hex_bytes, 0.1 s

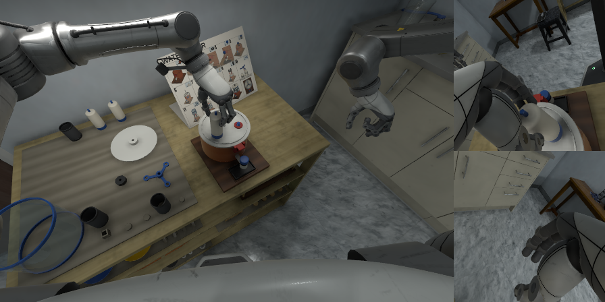R 418 466 405, 0 100 -1, 91 0 -42, 42, tips 14 22 134, 26 79 135, 7 80 135, -11 44 71. L -35 440 426, -2 100 -1, -83 -1 56, 41, tips 14 -21 133, 26 -78 135, 7 -79 135, -11 -43 69. Base. Head -6 56. Camera 670, 0 83 56, 100 0 0

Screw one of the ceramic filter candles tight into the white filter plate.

8008078018008008009838008008008008008008008008008008008008027F47F88167F9663AF6800800800800800800800800800800800800800800800800800
